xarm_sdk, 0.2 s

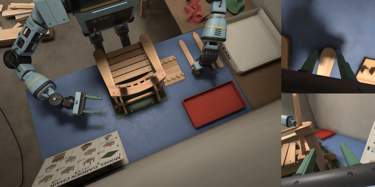R 518 -218 176, 44 89 -8, 89 -45 -3, 60. L 490 423 17, 0 0 -100, 1 -100 0, 50. Base. Camera 782 -126 1112, -25 13 -96, 38 93 3
right.set_servo_cartesian([517.9, -218.4, 175.9, -156.9, -85.3, 40.4])
right.set_gripper_position(466)
left.set_servo_cartesian([489.6, 423.4, 17.0, -179.9, -0.2, 0.7])
left.set_gripper_position(385)
base.move(0.0, 0.0, 0.0)

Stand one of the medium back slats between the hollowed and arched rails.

right.set_servo_cartesian([517.9, -218.5, 175.9, -156.9, -85.3, 40.4])
left.set_servo_cartesian([489.4, 423.4, 13.3, -179.9, -0.3, 0.6])
base.move(0.1, 0.0, 0.0)
